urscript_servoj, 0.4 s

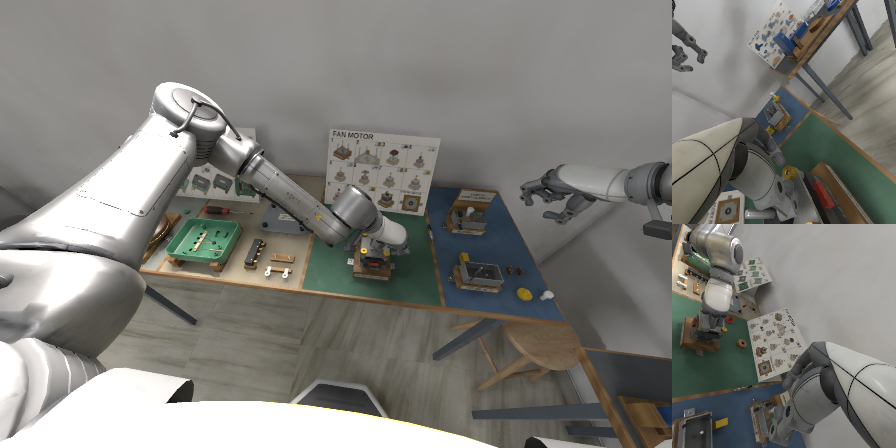R joints 43 108 -52 135 75 -27 10, 538 -389 328, 27 -8 -96, 71 69 14, 12, tips 16 30 123, 18 71 124, 6 47 80, -11 43 71. L joints 90 33 -114 112 30 -21 43, 525 -93 126, 23 -1 -97, 4 100 0, 11, tips 17 -31 122, 18 -71 124, 7 -46 78, -11 -44 69. Torso joints 787. Base. Head 7 49. Camera 133 7 683, 65 9 -75, 13 -99 0
servoj([0.7579, 1.8883, -0.9149, 2.3567, 1.3082, -0.4638, 0.1725]) # right
rq_move(224) # right
set_thumb([0.016, 0.030, 0.123]) # right
set_index([0.018, 0.071, 0.124]) # right
set_middle([0.006, 0.047, 0.080]) # right
set_ring([-0.011, 0.043, 0.071]) # right
servoj([1.5654, 0.5762, -1.9822, 1.9585, 0.5250, -0.3726, 0.7458]) # left
rq_move(228) # left
set_thumb([0.017, -0.031, 0.122]) # left
set_index([0.018, -0.071, 0.124]) # left
set_middle([0.007, -0.046, 0.078]) # left
set_ring([-0.011, -0.044, 0.069]) # left
set_torso([0.787])
set_base([0.000, 0.000, 0.0000])
set_head([0.1290, 0.8498])

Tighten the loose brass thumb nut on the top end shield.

set_thumb([0.017, 0.030, 0.123]) # right
set_index([0.018, 0.071, 0.123]) # right
servoj([1.5813, 0.5817, -1.9816, 1.9720, 0.5344, -0.3749, 0.7493]) # left
rq_move(225) # left
set_thumb([0.017, -0.030, 0.123]) # left
set_middle([0.006, -0.047, 0.080]) # left
set_ring([-0.011, -0.044, 0.070]) # left
set_base([0.000, 0.000, 0.0002])
